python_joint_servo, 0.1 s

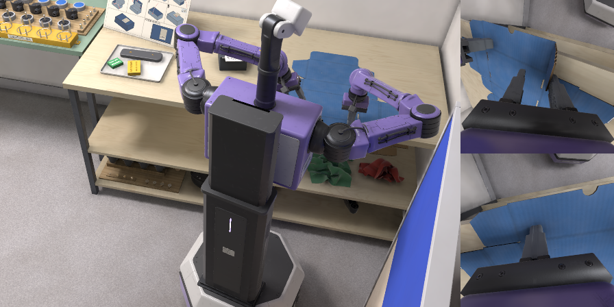R joints 104 55 69 110 -58 -93 68, 473 -221 755, 0 0 -100, -24 97 0, 0. L joints 100 41 80 123 -77 -62 116, 421 -7 815, 19 -47 -86, -20 84 -50, 44. Torso joints 581. Base. Camera -1126 -387 2081, 65 27 -71, 42 -90 4
right.servo_j([1.809, 0.958, 1.199, 1.928, -1.019, -1.626, 1.184])
right.gripper.move(0.000)
left.servo_j([1.749, 0.717, 1.392, 2.154, -1.340, -1.089, 2.022])
left.gripper.move(0.044)
torso.move(0.581)
base.move(0.000, 0.000, 0.000)

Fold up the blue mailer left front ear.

right.servo_j([1.796, 0.956, 1.196, 1.923, -1.031, -1.612, 1.176])
left.servo_j([1.697, 0.721, 1.398, 2.112, -1.288, -1.074, 1.924])
